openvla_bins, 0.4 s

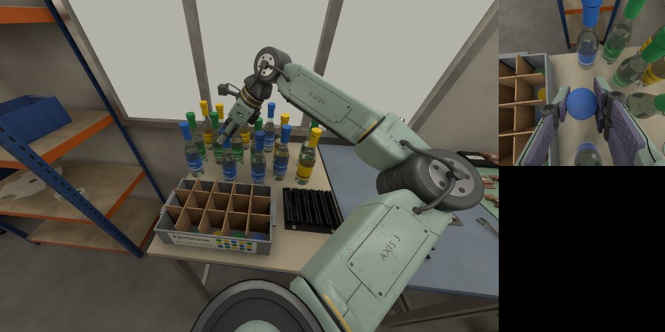R -82 -98 538, -56 52 65, 23 -65 72, 30. Base. Head 6 42. Camera 508, 0 -74 -67

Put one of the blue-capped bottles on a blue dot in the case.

128 122 123 128 128 128 2 128 128 128 128 128
